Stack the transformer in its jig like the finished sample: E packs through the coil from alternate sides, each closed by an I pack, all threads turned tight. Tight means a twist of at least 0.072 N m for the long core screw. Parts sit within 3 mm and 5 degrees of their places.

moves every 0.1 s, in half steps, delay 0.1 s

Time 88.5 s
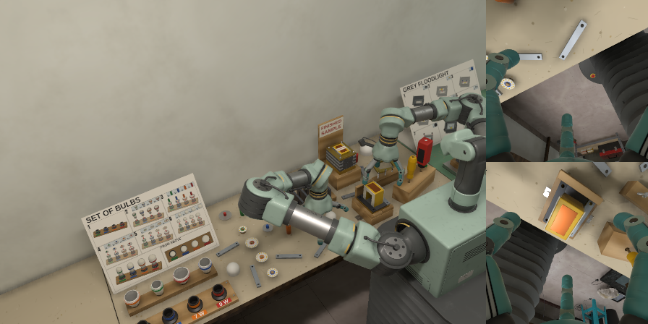C539 R585787569484598492588518543123t500430647i560535647m440535647e664735578 L531799518500600500590500544142t500612626i561465647m438464647e485715471

R345502578486500533500
R344520579486500533500
R346550579486500533500
R351578578487500532500
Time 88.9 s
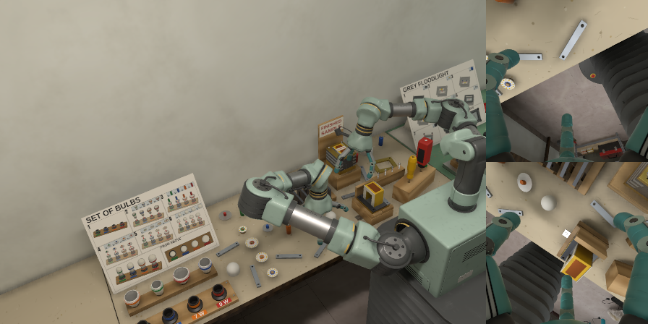C539 R564788579471594484585533541123t500430647i560535647m439535647e648741577 L531799518500600500590500544142t500612626i561465647m438464647e485715471

R370602565489502527500
R396612551493502523500
R434596534496502516500
R465574517499502510500
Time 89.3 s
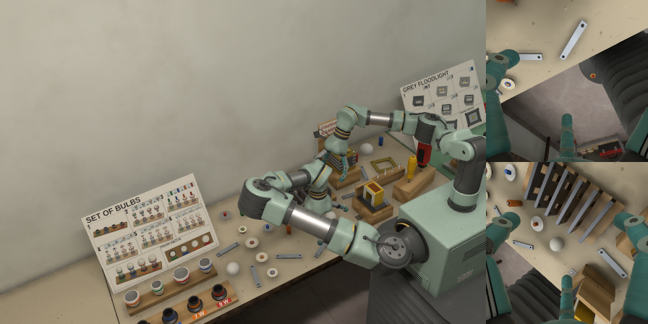C539 R543801589458588478579547539123t500430647i560535647m439535647e632753572 L531799518500600500590500544142t500612626i561465647m438464647e485715471

R488544508
hold
hold
hold
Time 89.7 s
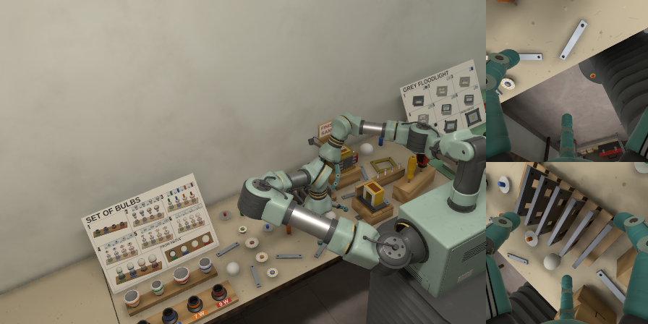C539 R540809591455587478578550538123t500430647i560535647m439535647e629757571 L531799518500600500590500544142t500612626i561465647m438464647e485715471

hold
hold
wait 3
R506496497
hold
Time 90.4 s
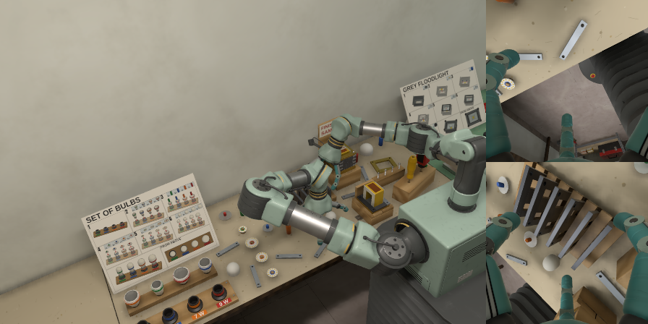C539 R540809591455587478578550538123t500430647i560535647m439535647e629757571 L531799518500600500590500544142t500612626i561465647m438464647e485715471

hold
hold
Rt500496501i500499500m501500500
Rt500489498
Rt500479492
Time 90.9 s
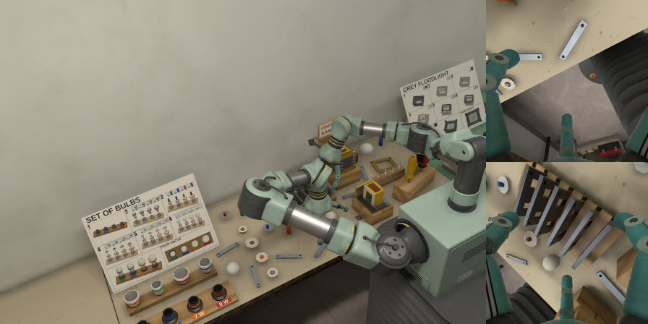C539 R540809591455587478578550538126t500426647i560535647m440535647e630757571 L531799518500600500590500544142t500612626i561465647m438464647e485715471

Rt500474488
Rt500480490
Rt500487493
Rt500491494
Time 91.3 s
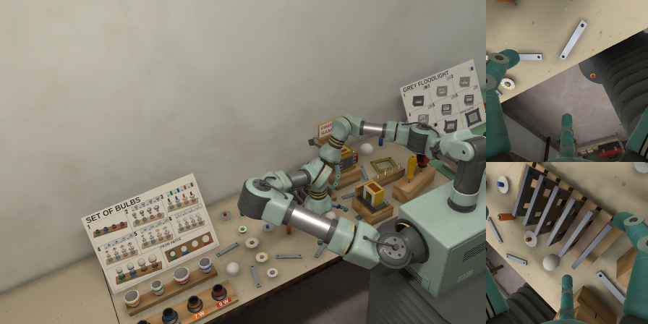C539 R540809591455587478578550538142t500399635i560534647m440535647e630757571 L531799518500600500590500544142t500612626i561465647m438464647e485715471

Rt500492495
Rt500493495
Rt500494495
hold
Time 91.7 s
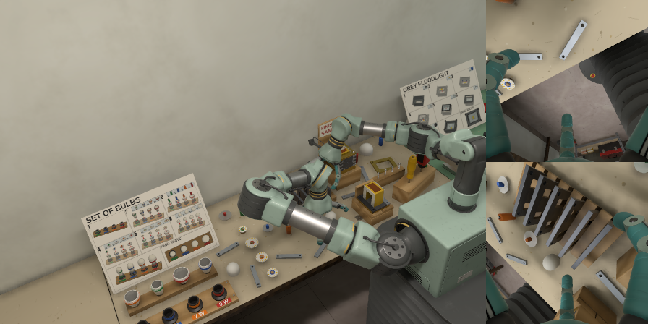C539 R540809591455587478578550538142t500390628i560534647m440535647e630757571 L531799518500600500590500544142t500612626i561465647m438464647e485715471

hold
R506512497
R507526495500498500500
R507540495
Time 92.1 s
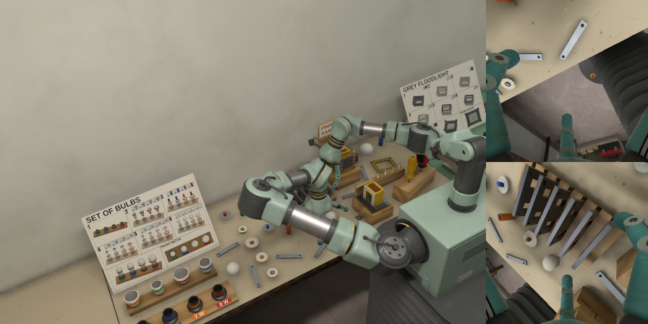C539 R541811591455587478578550538142t500388626i560534647m440535647e630758571 L531799518500600500590500544142t500612626i561465647m438464647e485715471

R506542497
R503532497
hold
hold
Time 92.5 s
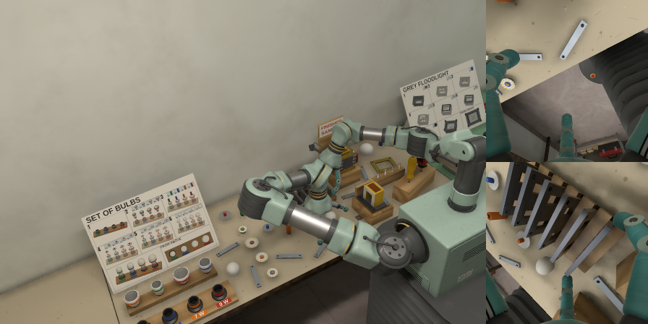C539 R541817590456587478578550538142t500388626i560534647m440535647e629761570 L531799518500600500590500544142t500612626i561465647m438464647e485715471

hold
hold
Ri492496500m508495500
Ri479488502m520488502
Ri479488501m520488501
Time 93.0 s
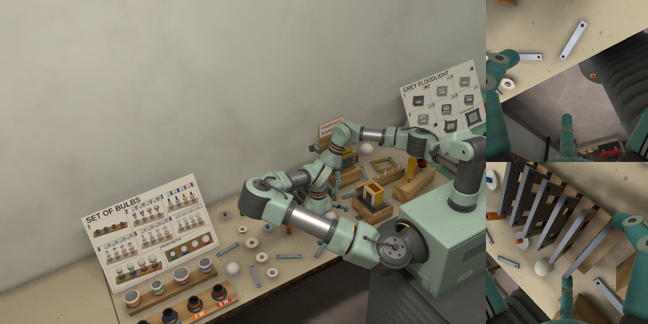C539 R541817591456587478578550538140t500388626i554529648m447529648e629761570 L531799518500600500590500544142t500612626i561465647m438464647e485715471

Ri479489500m520489500
Ri478492500m522492500
hold
Ri478494500
hold
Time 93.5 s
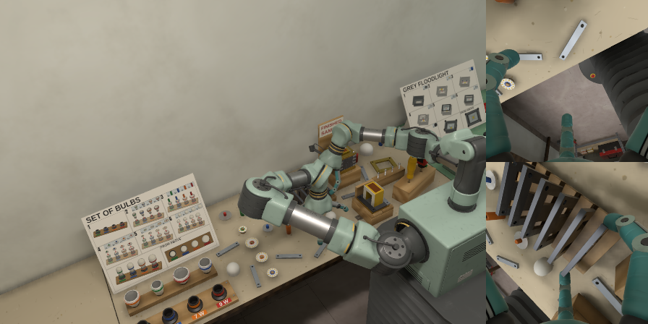C539 R541817591456587478578549538138t500388626i553527648m447526648e629761570 L531799518500600500590500544142t500612626i561465647m438464647e485715471

Rm521494499
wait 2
R501482496
R501468496
R501436496
R505406494
R522384488e526450516
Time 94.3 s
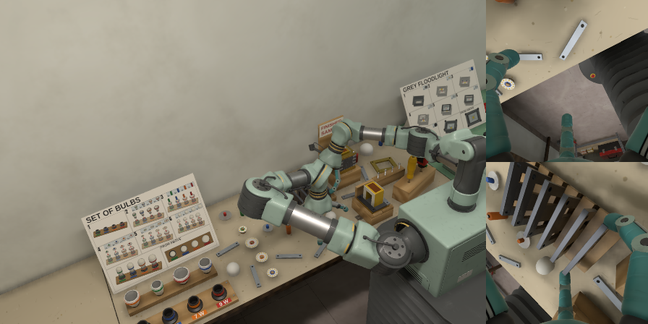C539 R540811590455587478578550538138t500388626i553526648m447526648e630757571 L531799518500600500590500544142t500612626i561465647m438464647e485715471

R546372477501500501500e555446526
R582368461
R612366445501500501500
R638370431501500501500
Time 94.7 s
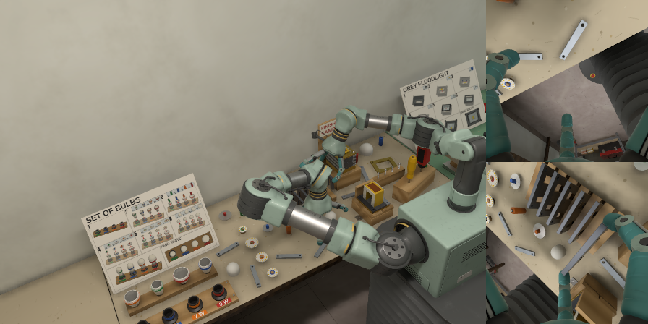C539 R549792586455587479577550539137t500388626i553526648m447525648e643749576 L531799518500600500590500544142t500612626i561465647m438464647e485715471

R654380421504500501500
R662400418
R663430416504500501500
R656470421
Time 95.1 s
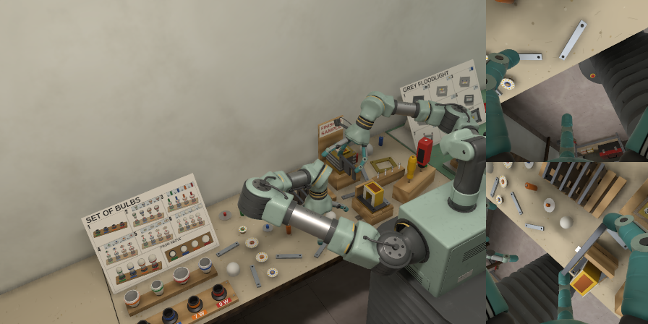C539 R572776575454587481577550540137t500388626i553526649m447525648e667743578 L531799518500600500590500544142t500612626i561465647m438464647e485715471

R644508426
R613550441500500500500
R580584457
R547606475
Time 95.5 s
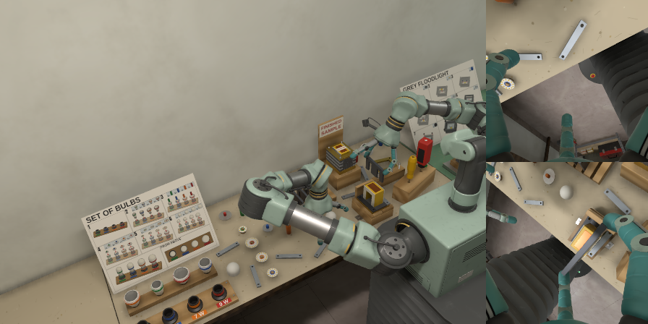C539 R589778566453586482577550540137t500388626i553526649m447525648e686747575 L531799518500600500590500544142t500612626i561465647m438464647e485715471

R523610486
R510594492
R503572497
R497548497
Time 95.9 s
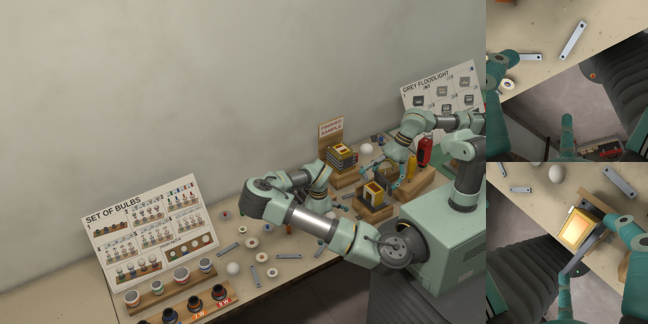C539 R593794564453586482577550540137t500388626i553526649m447525648e690756573 L531799518500600500590500544142t500612626i561465647m438464647e485715471

R494534497
R496526499
R503520503
R517514508
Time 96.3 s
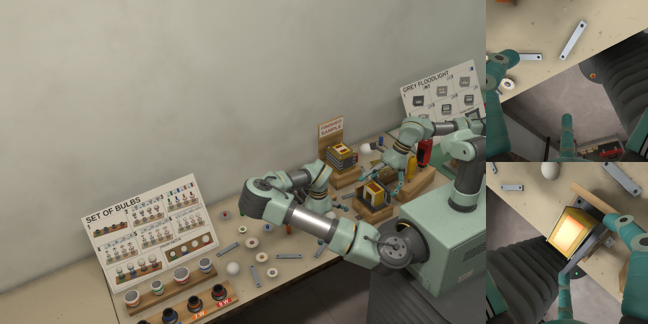C539 R593801564453586482577550540137t500388626i553526649m447525648e690758573 L531799518500600500590500544142t500612626i561465647m438464647e485715471

R530508514
R539512519497500497500
R542520525493500496500
R541532526
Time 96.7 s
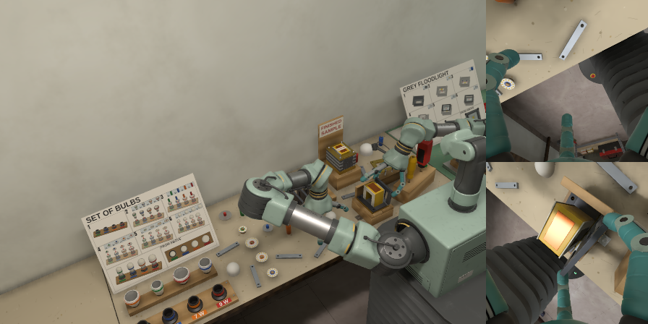C539 R598803567454587481577550539137t500388626i553525648m447523647e694759571 L531799518500600500590500544142t500612626i561465647m438464647e485715471

R538540524494500497500
R529546518
R523548513
R516540506
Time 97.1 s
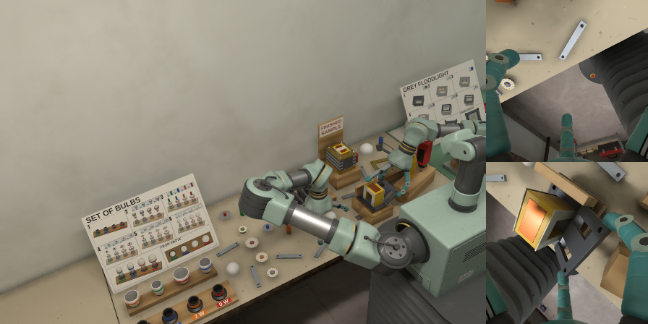C539 R602809570455587478578550538137t500388626i553525648m447523648e698761569 L531799518500600500590500544142t500612626i561465647m438464647e485715471

R510532504
hold
R503508500
hold
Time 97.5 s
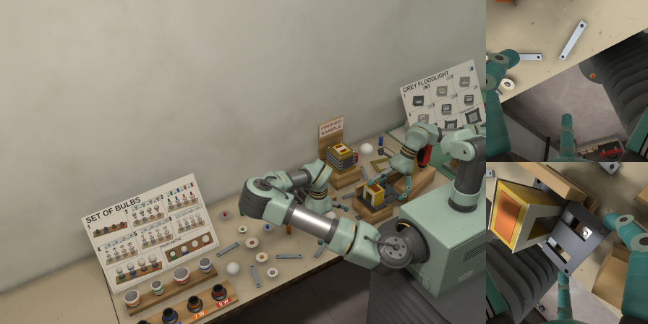C539 R604814571455587478578550538137t500388626i553525648m447523648e699763569 L531799518500600500590500544142t500612626i561465647m438464647e485715471

hold
hold
hold
hold
hold
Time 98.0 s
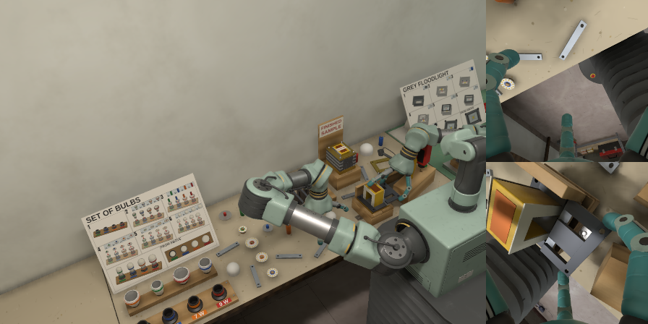C539 R604814571455587478578550538137t500388626i553525649m447523648e699763569 L531799518500600500590500544142t500612626i561465647m438464647e485715471

R499496499
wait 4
R499496499
R497498497500498500500
R494498497500496500500
R493500496
R490500493500496500500
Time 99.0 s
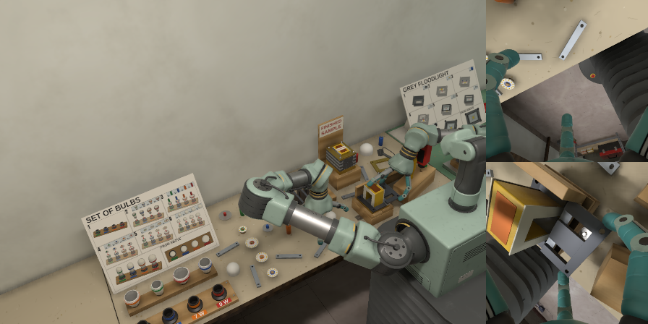C539 R603814571455587478577550539137t500388626i553525649m447524648e698763569 L531799518500600500590500544142t500612626i561465647m438464647e485715471

R488498492
R487498491
R487496491
R487496491
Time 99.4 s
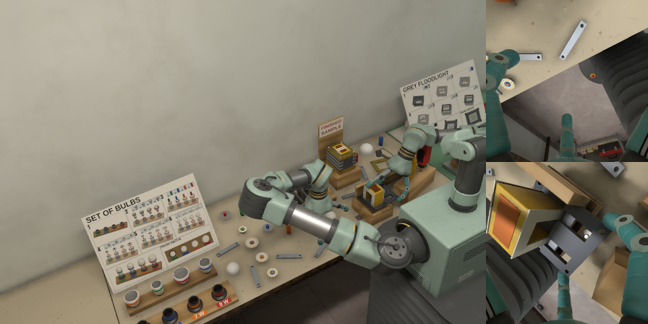C539 R601815570455587477577550540137t500388626i553525649m447524648e696764569 L531799518500600500590500544142t500612626i561465647m438464647e485715471

R487496491
R488496492
R487496491
R487496491
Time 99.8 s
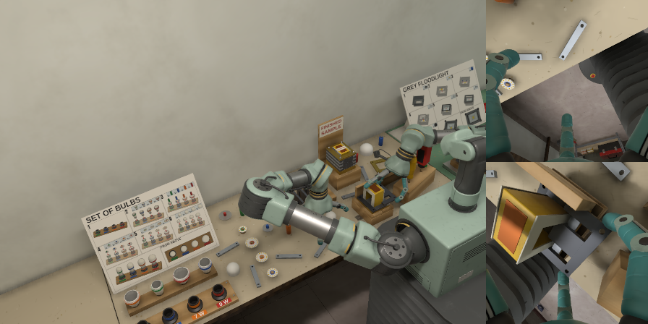C539 R599814569455587477577550540137t500388626i553525649m447524648e695764570 L531799518500600500590500544142t500612626i561465647m438464647e485715471

R487498491
R488498492
R488498492
hold
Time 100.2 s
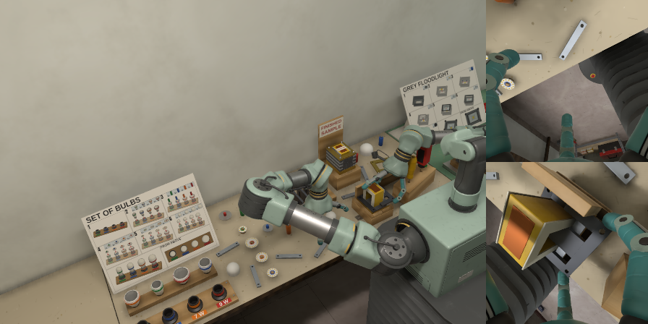C539 R597815568455587477577550540137t500388626i553525649m447524648e693764571 L531799518500600500590500544142t500612626i561465647m438464647e485715471

R493496493
hold
hold
hold
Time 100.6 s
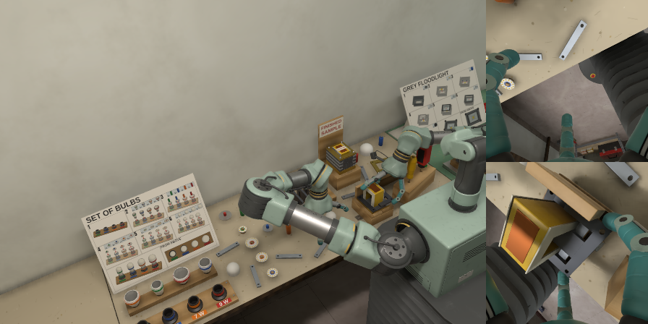C539 R596815568455587477577550540137t500388626i553525649m447524648e692764571 L531799518500600500590500544142t500612626i561465647m438464647e485715471

hold
Ri504503500m495503500
Ri511507499m489506499
Ri513508498m487508498
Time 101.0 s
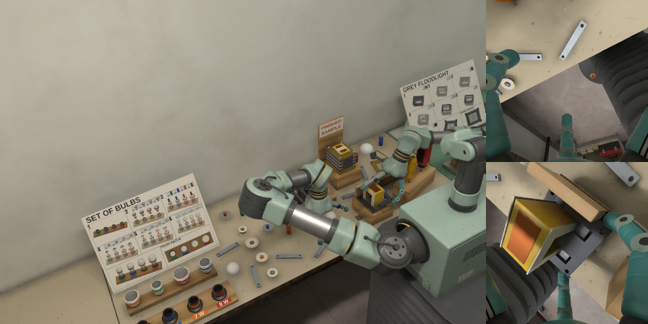C539 R596814568455586477577550540142t500388626i557527649m443526648e692764571 L531799518500600500590500544142t500612626i561465647m438464647e485715471

Ri512508498m489508498
Ri503504499m497506500
Ri497502500m503503501
Ri495501500m505502501
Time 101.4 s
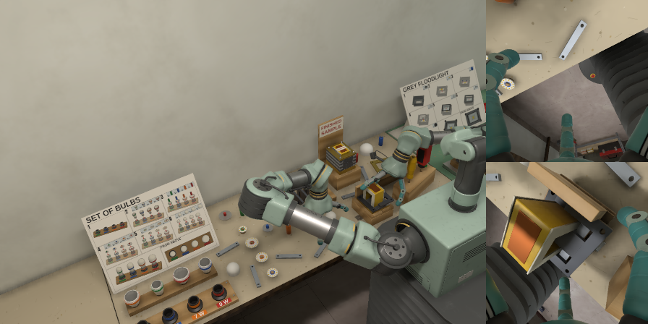C539 R596814568455587477577550540142t500388626i565534647m435534647e692764571 L531799518500600500590500544142t500612626i561465647m438464647e485715471

Rm504501500
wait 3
R514498499500502500500
R529496494500504500500
R545496465
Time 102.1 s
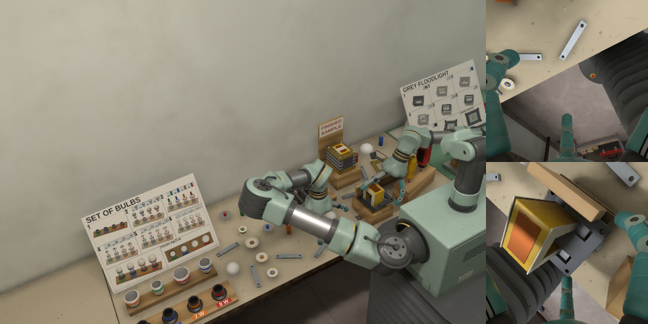C539 R597814568455587477577550539142t500388626i562535647m439535647e694764570 L531799518500600500590500544142t500612626i561465647m438464647e485715471

R551496435
R541496416
R527496417
R501498433
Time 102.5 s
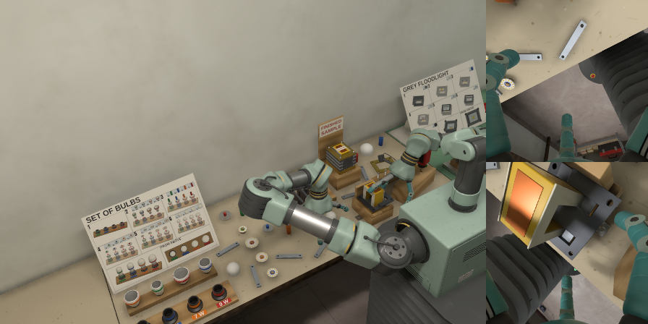C539 R604814558455587478578550538142t500388626i562535647m439535647e701765567 L531799518500600500590500544142t500612626i561465647m438464647e485715471

R481498453
R472498472
R472498483i499499500
R480498492i498499499
